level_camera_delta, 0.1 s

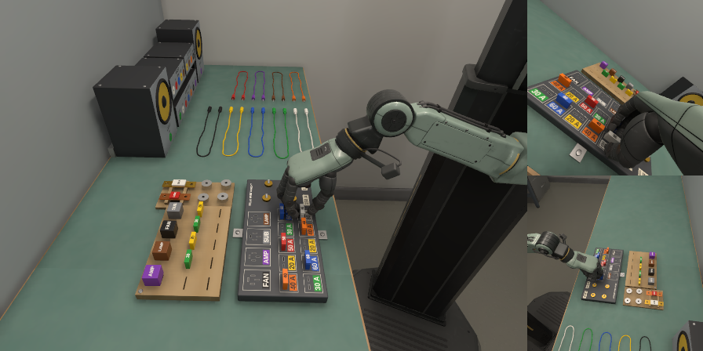R 96 482 476, -5 100 0, -100 -5 -3, 18, tips 19 37 148, 31 75 150, 7 72 149, -13 49 75. Base. Camera 525, 1 63 77, 100 -2 0

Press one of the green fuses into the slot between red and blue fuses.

R498485500500500500503t500500500i500500500m502506501r500500503
